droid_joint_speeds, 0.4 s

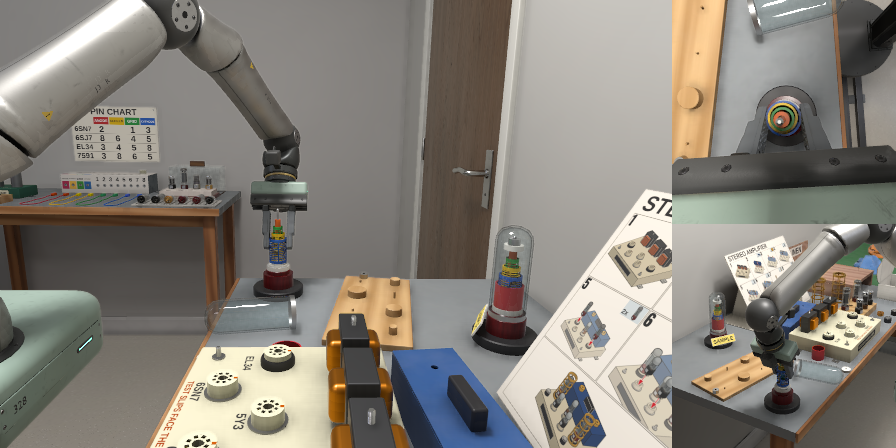R joints -43 44 17 84 -26 81 -21, 385 383 904, 0 -47 -88, -100 0 0, 33. Torso joints 482. Camera 458 -465 1125, 5 98 -21, 100 -4 2

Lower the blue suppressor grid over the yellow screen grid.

[0.00, 0.01, 0.00, 0.00, 0.00, -0.01, 0.00, 0.73, 0.000]
